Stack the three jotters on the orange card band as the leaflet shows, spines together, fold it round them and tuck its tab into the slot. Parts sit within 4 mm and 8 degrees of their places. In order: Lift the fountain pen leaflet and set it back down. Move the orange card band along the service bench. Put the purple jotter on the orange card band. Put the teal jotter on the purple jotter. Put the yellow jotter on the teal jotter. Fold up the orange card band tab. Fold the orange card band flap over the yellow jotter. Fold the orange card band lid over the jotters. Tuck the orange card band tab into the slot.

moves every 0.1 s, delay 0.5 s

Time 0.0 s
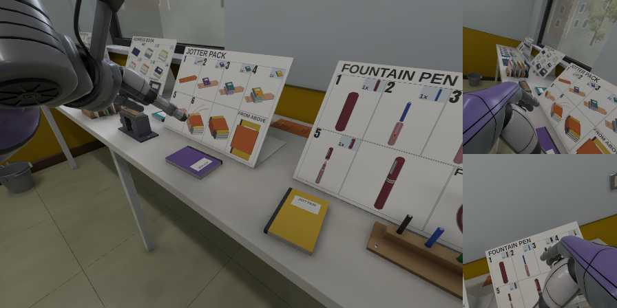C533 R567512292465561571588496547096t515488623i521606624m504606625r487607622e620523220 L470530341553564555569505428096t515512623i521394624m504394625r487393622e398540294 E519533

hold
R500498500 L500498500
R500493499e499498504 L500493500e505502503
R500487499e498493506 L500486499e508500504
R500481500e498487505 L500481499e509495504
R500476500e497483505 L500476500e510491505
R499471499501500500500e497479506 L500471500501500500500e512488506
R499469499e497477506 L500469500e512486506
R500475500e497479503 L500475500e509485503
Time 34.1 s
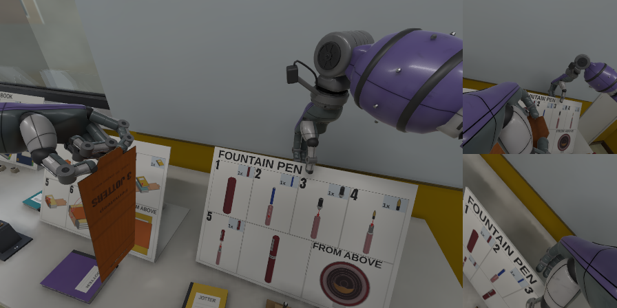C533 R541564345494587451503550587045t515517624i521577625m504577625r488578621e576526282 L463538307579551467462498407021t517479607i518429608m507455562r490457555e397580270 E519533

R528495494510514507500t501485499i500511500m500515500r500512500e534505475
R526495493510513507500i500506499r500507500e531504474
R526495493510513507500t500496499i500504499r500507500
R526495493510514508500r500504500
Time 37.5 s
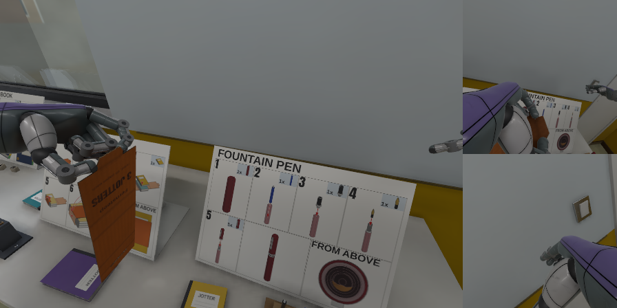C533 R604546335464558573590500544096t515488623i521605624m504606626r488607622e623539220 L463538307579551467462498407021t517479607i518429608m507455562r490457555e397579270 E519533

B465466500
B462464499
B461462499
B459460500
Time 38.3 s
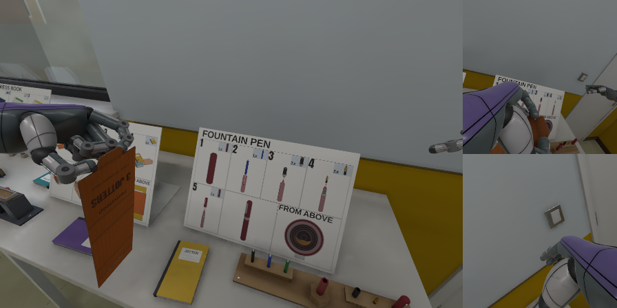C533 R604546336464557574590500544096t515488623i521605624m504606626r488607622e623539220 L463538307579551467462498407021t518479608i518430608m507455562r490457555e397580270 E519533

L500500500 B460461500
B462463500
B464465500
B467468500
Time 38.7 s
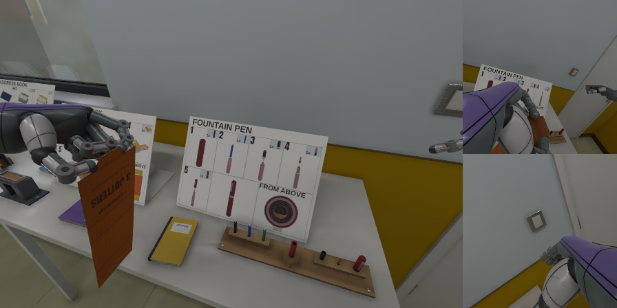C533 R604546335464558574590500544096t515488623i521605624m504606626r488607622e623539220 L463538307579551467462498407021t518479608i518430608m507455562r490457555e397580270 E519533

Lt500485494 B469470500
B472474499
B476477499
B481481500
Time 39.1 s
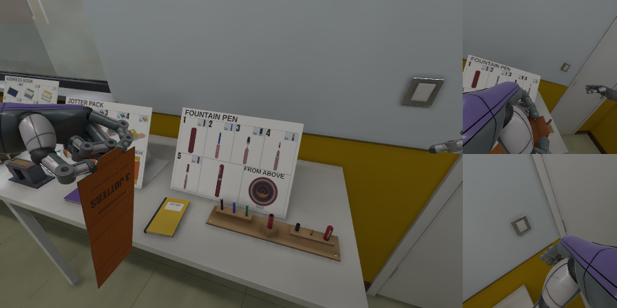C533 R604546336464557574590500544096t515488623i521605624m504606626r488607622e623539220 L463538307579551467462498407021t518479608i518430608m507455562r490457555e397580270 E519533

B485485500
B490490500
B494495500
hold
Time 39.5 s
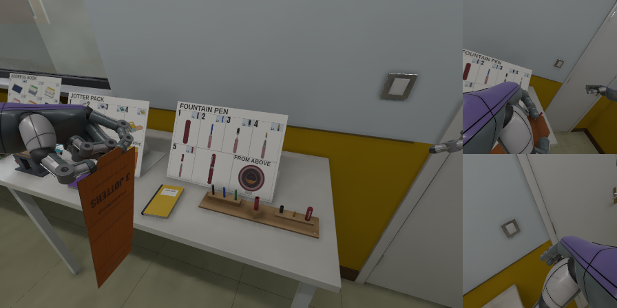C533 R604546336464557574590500544096t515488623i521605624m504606626r488607622e622539220 L463538307579551467462498407021t518479608i518430608m507455562r490457555e396580271 E519533

hold
hold
hold
hold
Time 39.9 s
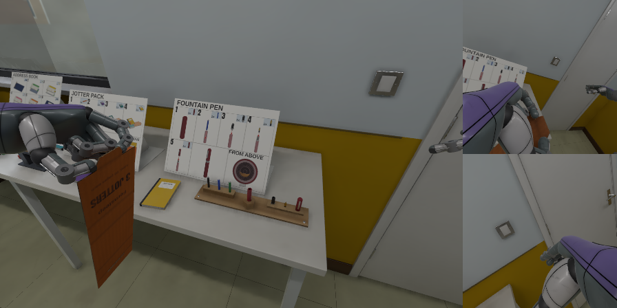C533 R604546336464557574590500544096t515488623i521605624m504606626r487607622e623539220 L463538307579551467462498407021t518479608i518430608m507455562r490457555e397580270 E519533

hold
hold
L510501506
L522503513501499501500
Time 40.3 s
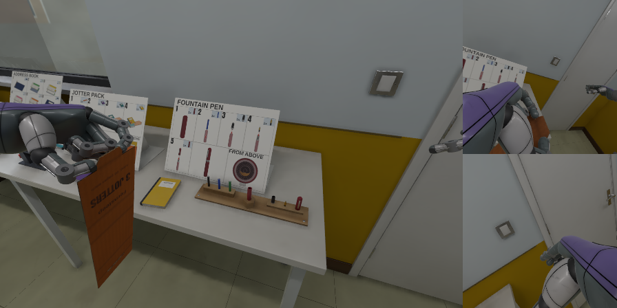C533 R604546335464558574590500544096t515488623i521605624m504606626r487607622e623539220 L463538307579551467462498407021t518479608i518430608m507455562r490457555e397580270 E519533

L535504521501499502500
L543505527501498503500
L547505529501498503500
L549505530502498503500e502471530
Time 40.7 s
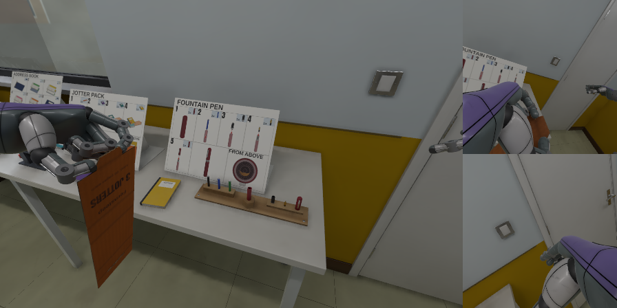C533 R604546335464557574590500544096t515488623i521605624m504606626r487607622e623539220 L463538307579551467462498407021t518479608i518430608m507455562r490457555e397580270 E519533

L548505530502497502500e514480536
L549506531501497502500e528491541
L549506531501497502500
L550505530502497502500t499485494
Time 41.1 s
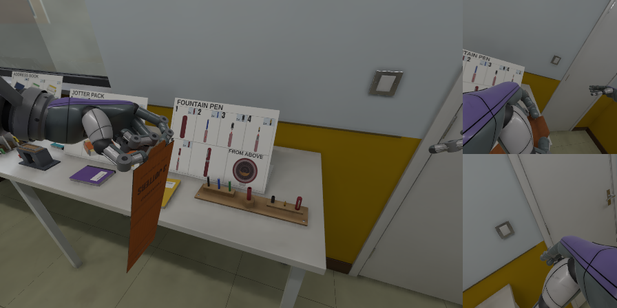C533 R604546336464558574590500544096t515488623i521605624m504606626r488607622e623539220 L478540316578554468463498407021t518479608i518430608m507455562r490457555e395573276 E519533

L550506529502497502500
L545505527502498502500
L536504522501498502500
L526503516501498502500
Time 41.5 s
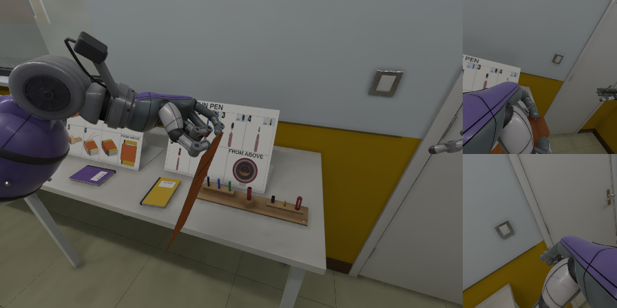C533 R604546335464558574590500544096t515488623i521605624m504606626r487607622e623539220 L498542328576558470465497406021t518479608i518430608m507455562r490457555e400564290 E519533

L515502509
L505500503
hold
hold
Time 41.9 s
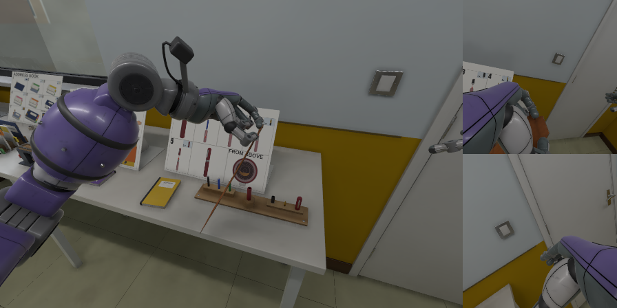C533 R604546336464558574590500544096t515488623i521605624m504606626r487607622e623539220 L515544339575560473467498406021t517479607i518430608m507455562r490457555e418565304 E519533

hold
hold
L500512500500500499500
L503525500501500500500
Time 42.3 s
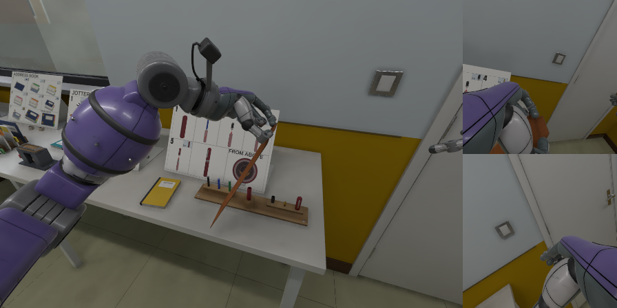C533 R604546336464558574590500544096t515488623i521605624m504606626r488607622e623539220 L522545343574562474468498405021t517479607i518430608m507455562r490457555e426565308 E519533

L512535497502500504500
L523537493503500508500
L534537489504500513500
L540535487505500516500
L541533486506500518500
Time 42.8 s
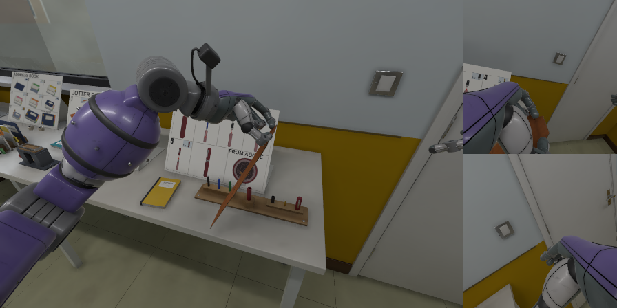C533 R604546336464557574590500544096t515488623i521605624m504606626r488607622e623539220 L522548343575562475469499405021t517479607i518430608m507455562r490457555e425566307 E519533

L540536486506500518500
L538538487506500516500
L535540489505500514500
L532543489505500513500
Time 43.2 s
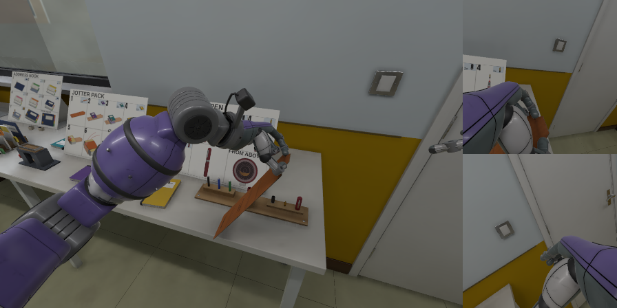C533 R604546336464558574590500544096t515488623i521605624m504606626r488607622e623539220 L532563340566572478469499405021t517479607i518430608m507455562r490457555e430571307 E519533

L530544489505500513500
L525542491504500512500e530505495
L522540493504500511500e527504495
L518538494504500510500e524505494
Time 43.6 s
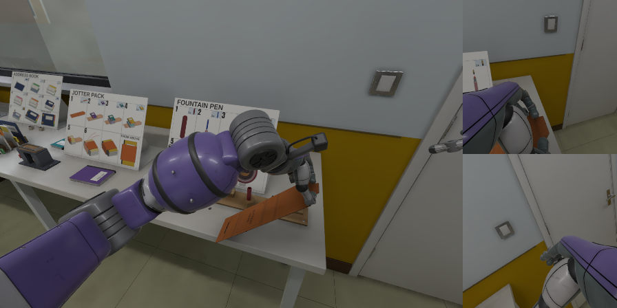C533 R604546336464558574590500544096t515488623i521605624m504606626r487607622e623539220 L547579335547587484469499405021t517479607i518430608m507455562r490457555e447571310 E519533

L515534494503500508500e521506493
L513532495503499508500
L511533496503500508500
L509533497503500508500
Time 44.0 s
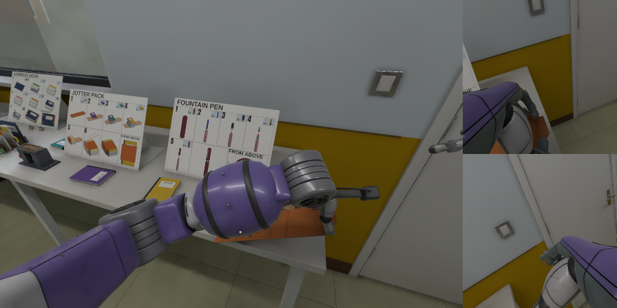C533 R604546336464558574590500544096t515488623i521605624m504606626r487607622e623539220 L558597331530595489468499405021t517479607i518430608m507455562r490457555e461574309 E519533

L508531497503500508500
L506526498503500507500
L504521498502500505500
L503519499502500504500
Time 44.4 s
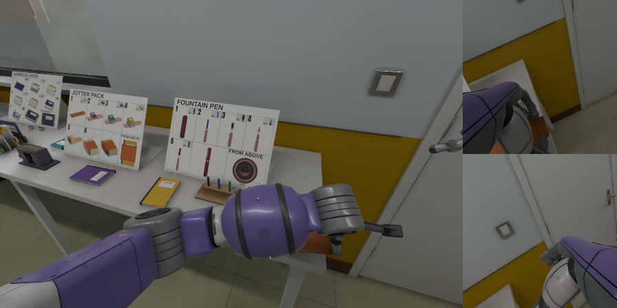C533 R604546335464558574590500544096t515488623i521605624m504606626r488607622e623539220 L563611329518598494469500405021t517479607i518430608m507455562r490457555e471576306 E519533

L502517499501500504500
L502516499501500504500e508499496
L501514500501500503500
L501508500501500502500
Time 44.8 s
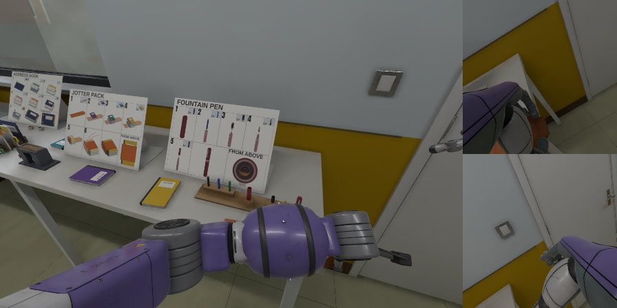C533 R604546335464558574590500544096t515488623i521605624m504606626r488607622e623539220 L566623329508600498469500405021t517479607i518430608m507455562r490457555e478578302 E519533

hold
hold
hold
L500500500t500492497i500508497
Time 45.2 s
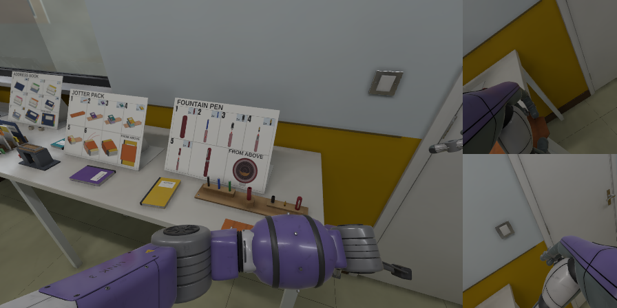C533 R604546336464557574590500544096t515488623i521605624m504606626r488607622e623539220 L567630328502600499469500405021t517479607i518430608m507455562r490457555e482579300 E519533

Lt501500500i500501500
Lt500501500i500499500
Lt500502500i501498500
Lt499503500i500497500
Lt499506501i499493500m500501504r500502504
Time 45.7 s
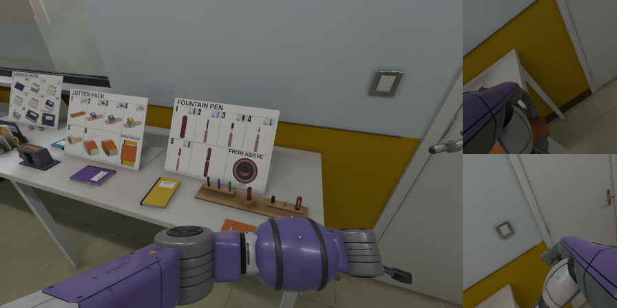C533 R604546336464558574590500544096t515488623i521605624m504606626r488607622e623539220 L567631328501600500469500405021t517479607i518430608m507455562r490457555e483579299 E519533

Lt498508504i498491504m500501506r500503506
Lt498506504i498492504m500499507r500502507
Lm500500506r500501506
Li499499501m500500506r500500505
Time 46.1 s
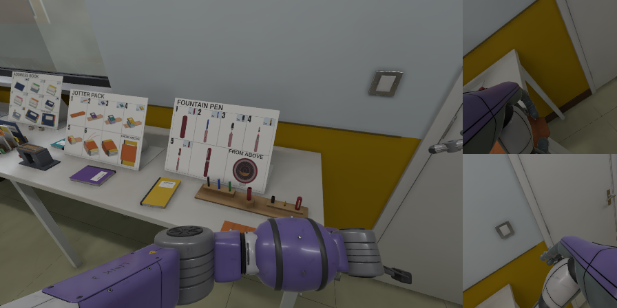C533 R604546336464557574590500544096t515488623i521605624m504606626r488607622e623539220 L567631328501600500469500405022t517480607i518429608m507455562r490457555e483579299 E519533

hold
hold
L509495497t500504506i500495508e509493502
L517487494t500503506i500497504e517483504
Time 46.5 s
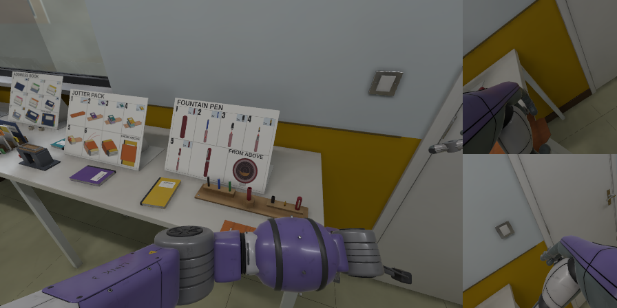C533 R604546336464557574590500544096t515488623i521605624m504606626r487607622e623539220 L567631328501600500469500405034t516487611i516420612m507456568r490459561e483579299 E519533

L521473493t500505508i500493510e520476506
L519460494t498510508i500490507e517475506
L514450495499501498500t500514507i500488507e509478508
L506446498498502495500t501516502i501486500e499480512
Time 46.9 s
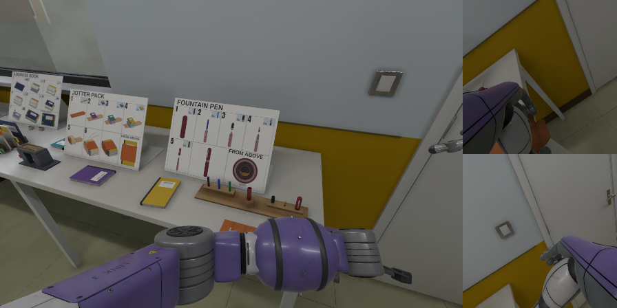C533 R604546336464557574590500544096t515488623i521605624m504606626r487607622e623539220 L567631328501600500469500405036t515488612i515418612m507456574r490459566e483579299 E519533

L494445502496502493500t503510499
L482450504495503491500t500507498
L465463507495504490500t500503499
L451478509495504490500e440506518
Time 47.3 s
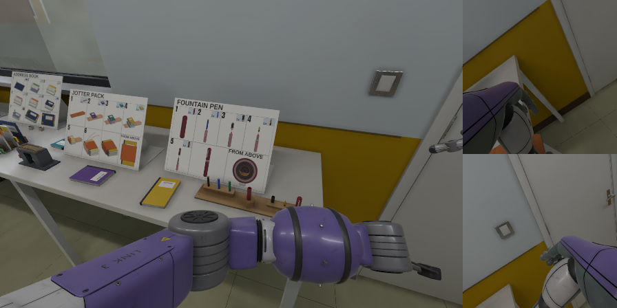C533 R604546335464557574590500544096t515488623i521605624m504606626r488607622e623539220 L574621326501600500469500405047t514495621i515409624m507456574r490459566e490571301 E519533

L443490511495503491500e431509512
L442497511495503492500e430510505
L442501511495503492500e430509498
L441504511495503492500
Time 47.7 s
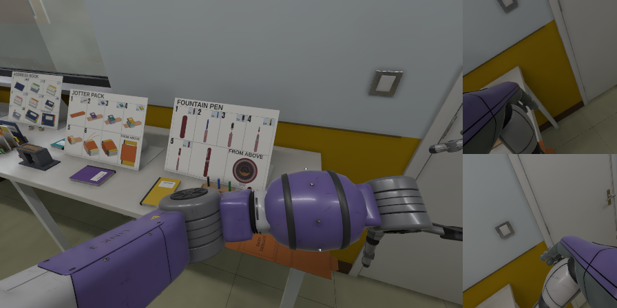C533 R604546336464557574590500544096t515488623i521605624m504606626r488607622e623539220 L573600326510599495466499406068t516510623i516399625m507456574r490459566e484565307 E519533

L442502511496503492500
L441502511496503492500
L441502512496503492500
L443502511496503492500e438486475
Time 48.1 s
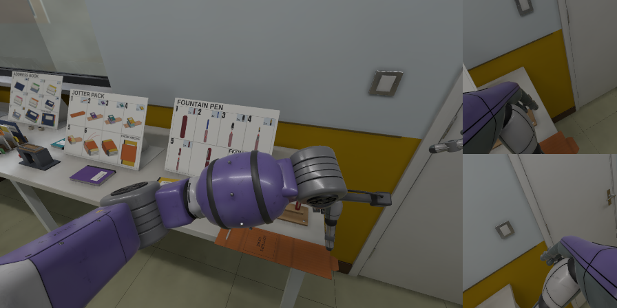C533 R604546336464557574590500544096t515488623i521605624m504606626r488607622e623539220 L553593329523597489461499408069t515512623i516399625m507456574r490459566e459568312 E519533

L442503511495503492500
L441503511495503492500
L442503511495503492500
L442502511496503492500
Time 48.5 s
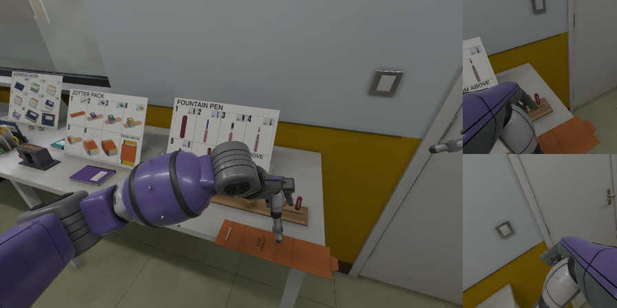C533 R604546335464557574590500544096t515488623i521605624m504606626r487607622e623539220 L529594334533593482457498410069t515512623i516399625m507456574r490459566e430570307 E519533

L442502512496503492500
L443502511496503492500
L441502511496503492500
L442502511496503492500
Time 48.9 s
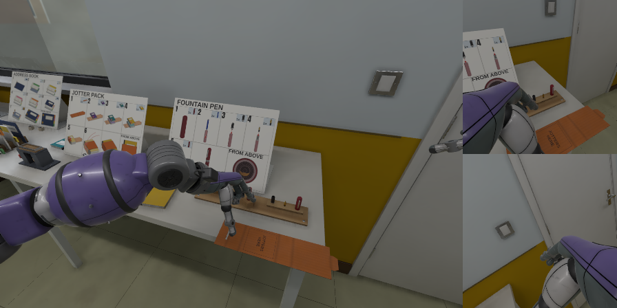C533 R604546336464557574590500544096t515488623i521605624m504606626r487607622e623539220 L505595338543587475453498412069t515512623i516399625m507456574r490459566e406563296 E519533

L444502511496503492500
L444502511496503492500
L444502510496503492500
L447502509496503492500
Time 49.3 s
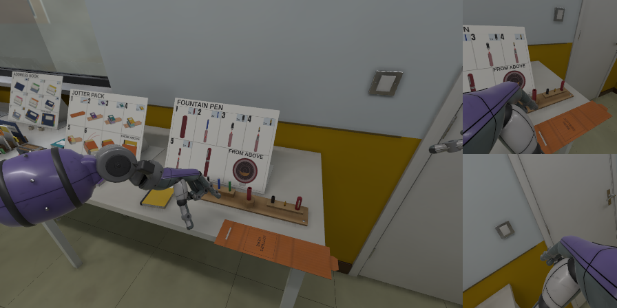C533 R604546336464557574590500544096t515488623i521605624m504606626r488607622e623539220 L482595342551580469449499414069t515512623i516399625m507456574r490459566e391554285 E519533

L459502507497503494500e505508506
L471502505498502496500e505506506
L486501502499502498500
L495501500499501499500
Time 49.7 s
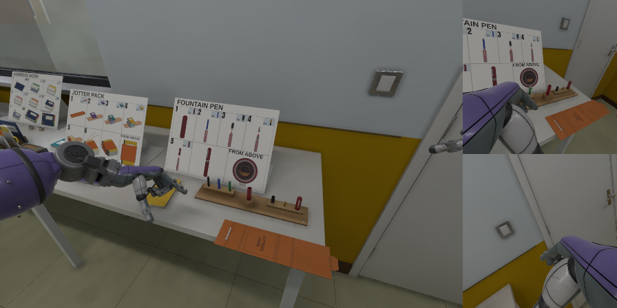C533 R604546335464557574590500544096t515488623i521605624m504606626r487607622e623539220 L459595347558572463446500416069t515512623i516399625m507456574r490459566e387550279 E519533

L500500500
hold
hold
hold
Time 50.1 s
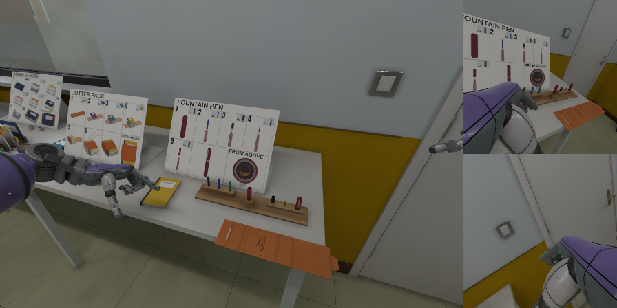C533 R604546336464557574590500544096t515488623i521605624m504606626r487607622e623539220 L441596350563565458443502418069t515512623i516399625m507456574r490459566e388552280 E519533

hold
hold
hold
hold
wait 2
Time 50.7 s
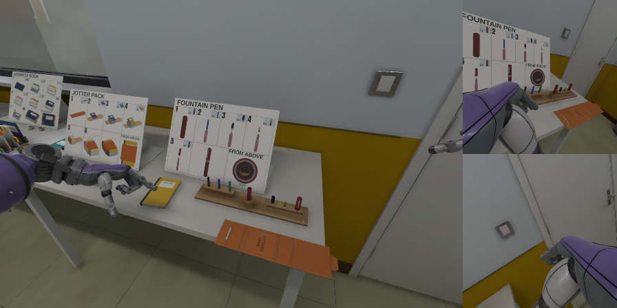C533 R604547336464557574590500544096t515488623i521605624m504606626r488607622e623539220 L440596350564564457443502418069t515512623i516399625m507456574r490459566e389553281 E519533

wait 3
B503502502
B509506505
B517511509
B525517513
B532522518
B539527522
B544530525
B549533527
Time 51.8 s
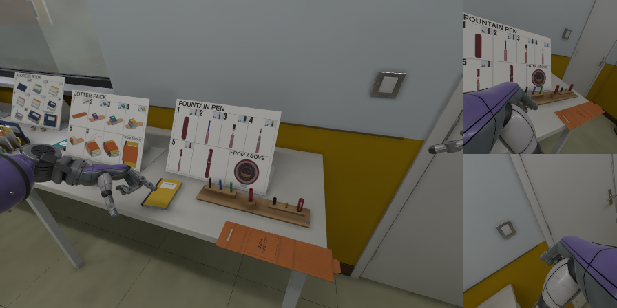C533 R604546336464557574590500544096t515488623i521605624m504606626r487607622e623539220 L440596351564564457443502418069t515512623i516399625m507456574r490459566e389553281 E519533

B553537530
B556540532
B559541533
B559541533
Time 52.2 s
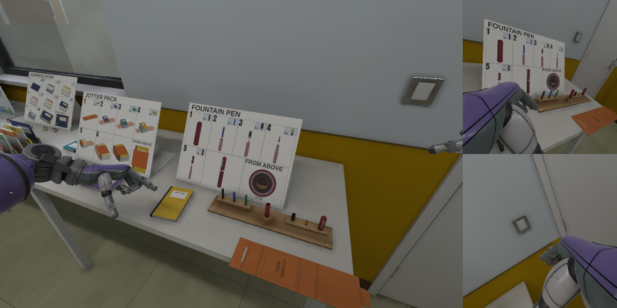C533 R604546336464557574590500544096t515488623i521605624m504606626r487607622e623539217 L440596350564564457443502418069t515512623i516399625m507456574r490459566e390553279 E519533

B559541533
B558541533
B555538531
B552536530
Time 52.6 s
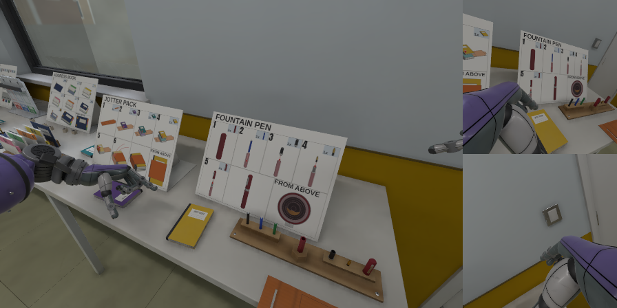C533 R604547336464558574590500544096t515488623i521605624m504606626r488607622e623539215 L440596350564564457443502418069t515512623i516399625m507456574r490459566e390553278 E519533

B548534528
B543530524
B537525521
B530520517
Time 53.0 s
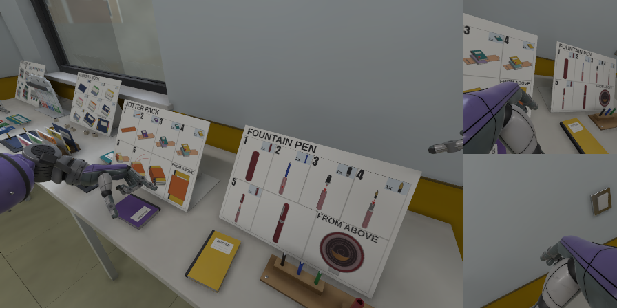C533 R604547336464558573590500544096t515488623i521605624m504606626r487607622e624539215 L440596350564564457443502418069t515512623i516398625m507456574r490459566e390553278 E519533

B524516513
B516510508
B508505504
hold
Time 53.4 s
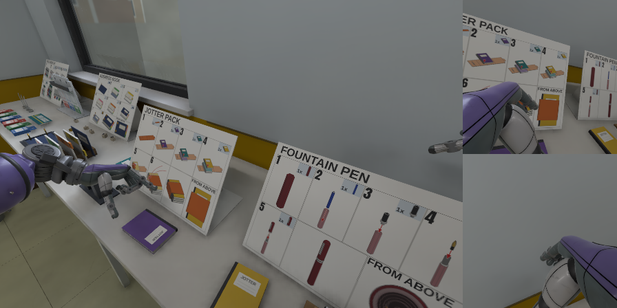C533 R604547336464558573590500544096t515488623i521605624m504606626r488607622e623539217 L440596350564564457443502418069t515512623i516398625m507456574r490459566e390553278 E519533

hold
hold
hold
hold
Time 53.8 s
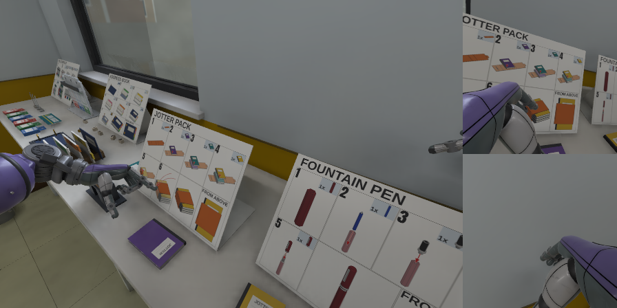C533 R604547336464558573590500544096t515488623i521605624m504606626r488607622e623539219 L440596350564564457443502418069t515512623i516398625m507456574r490459566e389553279 E519533

hold
hold
L500502500
L500510500
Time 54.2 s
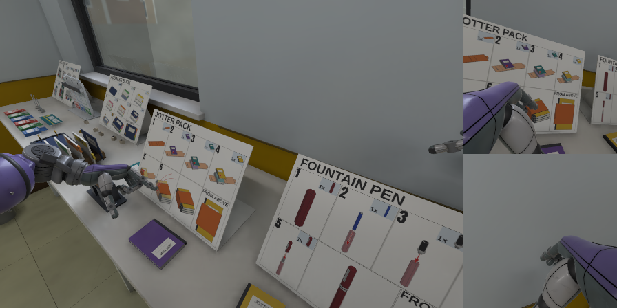C533 R604546336464557574590500544096t515488623i521605624m504606626r488607622e623539220 L440596350564564457443502418069t515512623i516398625m507456574r490459566e389553281 E519533

L501521499
L501531498
L501537497
L501533498
L501525498
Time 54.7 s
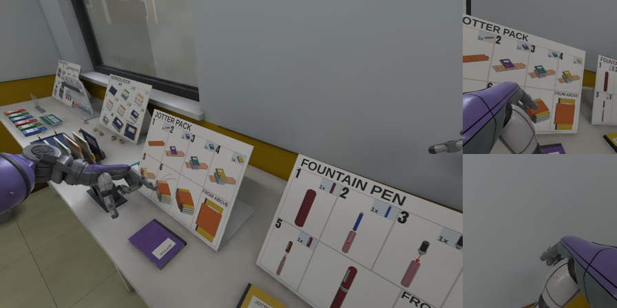C533 R604547336464557574590500544096t515488623i521605624m504606626r488607622e623539220 L440596350564564457443502418069t515512623i516398625m507456574r490459566e389553281 E519533

L501513499
L500505500500500501500
L500500500
hold
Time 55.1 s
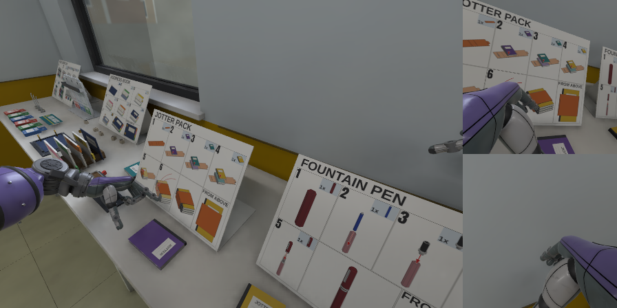C533 R604547336464558574590500544096t515488623i521605624m504606626r488607622e623539220 L440608350564564457443502418070t515512623i516398625m507456574r490459566e391559281 E519533

hold
hold
hold
hold
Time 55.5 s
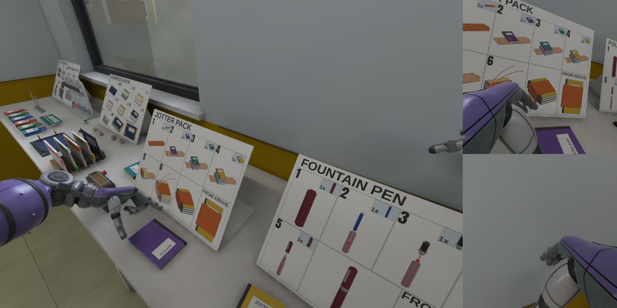C533 R604546336464557574590500544096t515488623i521605624m504606626r487607622e623539220 L440614349563564457443502418070t515512623i516398625m507456574r490459566e393563282 E519533

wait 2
L500510500
L500520501
L500526501
L500527501
L500524500
L500517500
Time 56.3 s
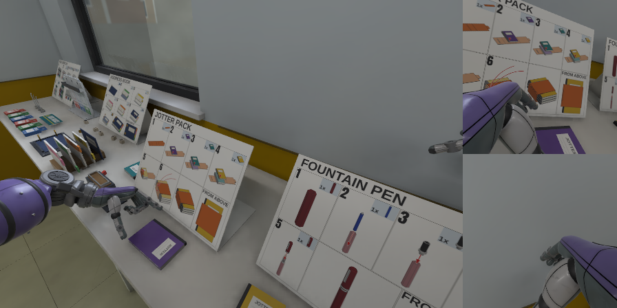C533 R604547336464557574590500544096t515488623i521605624m504606626r487607622e623539220 L440614349563565457443501418070t515512623i516398625m507456574r490459566e393563282 E519533

L500509500500500500500
hold
hold
Lt500492502i500503501
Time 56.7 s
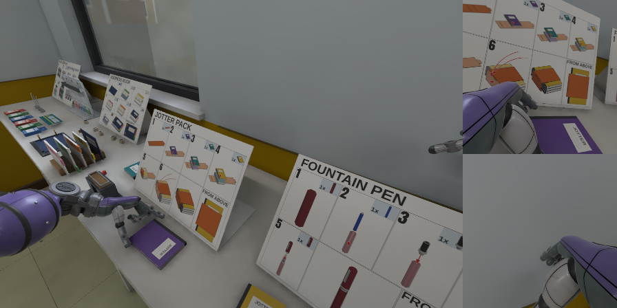C533 R604547336464558574590500544096t515488623i521605624m504606626r487607622e623539220 L440625349563564457443501418070t515512623i516398625m507456574r490459566e397568283 E519533

Lt500489502i500505501
Li499505500
Lt499497500
Lt500493501i500507502
Lt500477502i501522504m500500497r500500498
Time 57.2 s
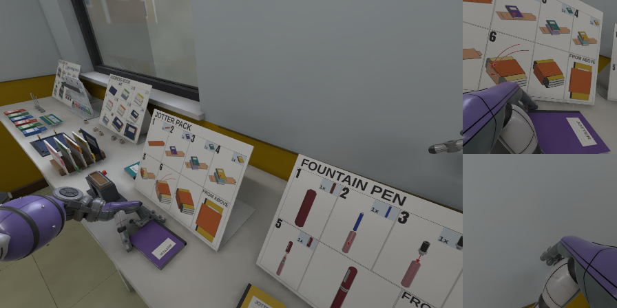C533 R604546336464557574590500544096t515488623i521605624m504606626r488607622e623539220 L440628349563564457443501418070t515512623i516397625m507456574r490459566e400571285 E519533

Lt501463500i502537502r500500497
Lt502460498i502541500m500500497
Lt502460498i502541499m500500497r500500497
Lm500500497r500500497
